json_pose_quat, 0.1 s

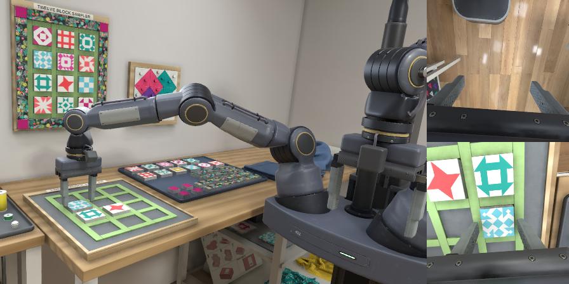R 578 -545 47, 0 0 -100, 100 3 0, 64. L 415 163 229, 0 0 -100, 0 100 0, 110. Base. Camera 955 332 421, -70 -69 -19, -71 70 9
{"right": {"position": [0.578, -0.545, 0.047], "rotation": [0.000, 0.698, 0.716, -0.001], "gripper": 0.064}, "left": {"position": [0.415, 0.163, 0.229], "rotation": [0.001, 0.000, -1.000, 0.000], "gripper": 0.110}, "base": [0.000, 0.000, 0.000]}

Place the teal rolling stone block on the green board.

{"right": {"position": [0.552, -0.554, 0.060], "rotation": [-0.001, 0.698, 0.716, -0.002]}, "left": {"rotation": [0.000, 0.000, -1.000, 0.000]}}
